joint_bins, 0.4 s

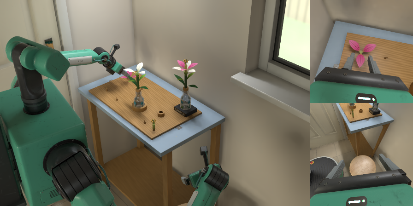R joints 17 31 -11 113 -104 82 -54, 546 -173 93, 22 75 -62, 97 -16 16, 110. L joints 54 73 -65 68 -98 36 4, 678 703 59, 64 9 -76, 14 -99 0, 42. Torso joints 590. Base. Camera -153 -1129 1209, 40 73 -56, 86 -50 -3

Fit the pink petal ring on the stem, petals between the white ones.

128 128 128 128 128 128 128 255 126 124 128 122 130 125 124 98 128 128 128 128
